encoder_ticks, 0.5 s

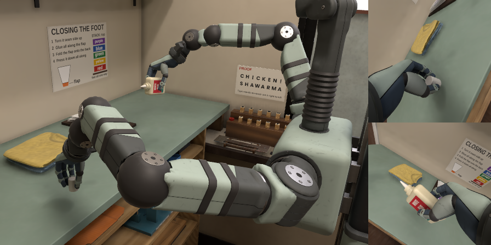R joints 158 19 23 86 13 -36 3, 583 -141 1034, -1 41 -91, 100 -1 -1, 23, tips 13 18 105, 18 53 106, 4 53 105, -11 51 102. L joints 112 49 83 87 65 -1 -69, 592 251 860, 0 0 -100, -94 33 0, 16, tips 13 -25 104, 18 -53 105, 3 -54 105, -11 -48 102. Torso joints 536. Base. Camera 15 841 1331, 39 -85 -35, -90 -43 4
3848,2270,2306,3027,2191,1634,2083,23,13,18,105,18,53,106,4,53,105,-11,51,102,3324,2608,2995,3034,2793,2033,1260,16,13,-25,104,18,-53,105,3,-54,105,-11,-48,102,536,0,0,2048

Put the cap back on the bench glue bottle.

3848,2269,2306,3026,2191,1632,2084,8,14,43,98,16,41,101,4,47,103,-11,48,101,3438,2691,3060,3266,2846,2005,1477,1,15,-43,98,17,-41,100,4,-48,103,-11,-48,102,536,0,0,2048
